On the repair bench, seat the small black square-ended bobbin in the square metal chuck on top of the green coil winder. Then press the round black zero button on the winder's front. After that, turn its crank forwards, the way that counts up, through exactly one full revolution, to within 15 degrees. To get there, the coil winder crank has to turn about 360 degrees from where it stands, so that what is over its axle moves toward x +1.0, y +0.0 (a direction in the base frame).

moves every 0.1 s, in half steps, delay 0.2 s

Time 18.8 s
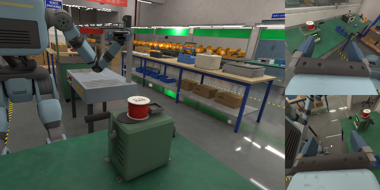C519 R339480412584527547549500413094e245551387 L464504506482513403402503519094e412563597

hold
R500504500 L500504500
R500516500e500516500 L500516500e500516500
R500530500e501532499 L500530500e503532500
R500544500e500542500 L500544500e500542500
R501552499e495548506 L500552500e494546500
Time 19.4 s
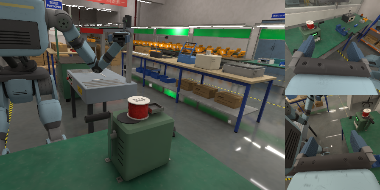C519 R339485412584527547549500413094e245555387 L464509506482513403402503519094e412567597

R500550500e495548506 L500550500e494546500
R500542500e499542501 L500542500e500542500
R500540500e500540500 L500540500e500540500
R500540500e500540500 L500538500e500540500
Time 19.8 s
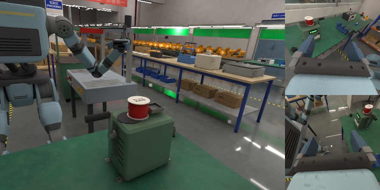C519 R339495412584527547549500413094e244565388 L464518506482513403402503519094e411576597

R500538500e501538499 L500538500e503540500
R500540500e501540499 L500540500e501540501
R500540500e501540499 L500540500e501540501
R500530500e505534494 L500530500e508538499
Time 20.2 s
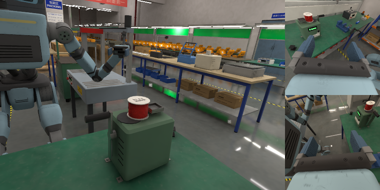C519 R339504412584527547549500413094e244574388 L464527506482513403402503519094e411585597

R500516500e507520493 L500516500e508524499
hold
hold
hold
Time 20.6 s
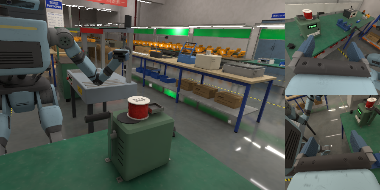C519 R339508412584527547549500413094e245579387 L464531506482513403402503519094e412591597

hold
L504504498
L514510491503500500500
L529520480507500498496
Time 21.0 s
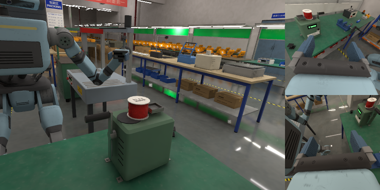C519 R339508412584527547549500413094e245579387 L464532505482513403402503519094e412591597

L549534469511498499500
L564546461514498499493
L571552453515498498500
R500500500 L576556450518498497497
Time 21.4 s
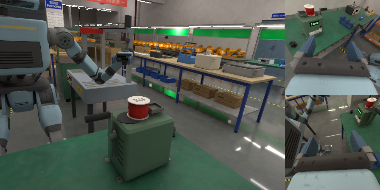C519 R339508412584527547549500413094e245579387 L474538499482520404402502519087e420587596

L579558450518498497500
L579558450518498497497
L579556450518498497500
L579556450518496497497
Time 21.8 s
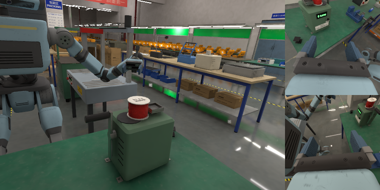C519 R339508412584527547549500413094e245579387 L493552486483534408402501518081e433580592

L581556448518496497500
L581556448518498497497
L579556450517498496500
L579556450517496496497
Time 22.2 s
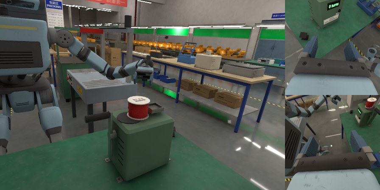C519 R339508412584527547549500413094e245579387 L508563476485545412402501517075e446572583

L579556450518496497500
L579556450518498497496
L578556449518498497500
L576558447518496497500
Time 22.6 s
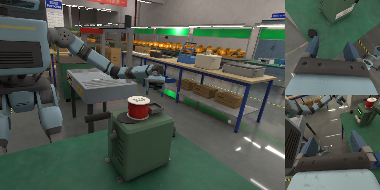C519 R339508412584527547549500413094e245579387 L525575466487557419401500516068e456567567

L572562443518496497500
L565564442518498497500
L549562442518498497500
L534558444517498496500
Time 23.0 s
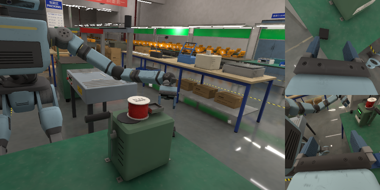C519 R339508412584527547549500413094e245579387 L542590452489568428401499515068e462562543

L517546456513498498500
L504530471507498498500
L499516486
L500506494501500499500
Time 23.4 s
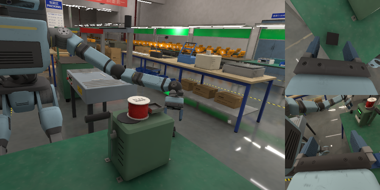C519 R339508412584527547549500413094e245579387 L545599445490574433401499514068e463557526

L500502497
hold
hold
hold
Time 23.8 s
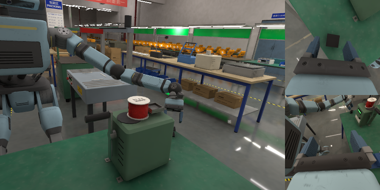C519 R339508412584527547549500413094e245579387 L545600444491574434401500514068e463557525

L499514510
L497528519
L497542516
L499546507
L499542499
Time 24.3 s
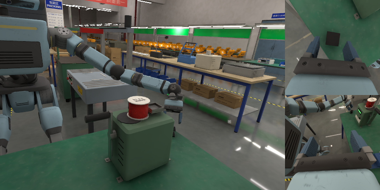C519 R339508412584527547549500413094e245579387 L544605446491574433401500514068e462559526

L497530495500500500471
L497516495
hold
L503500500
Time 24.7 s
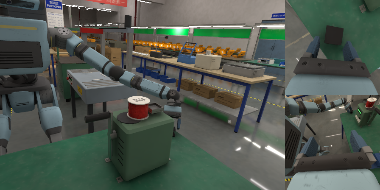C519 R339508412584527547549500413094e245579387 L544612446491574433401500514055e461559523

hold
L500500500
L499500501500500500495
hold
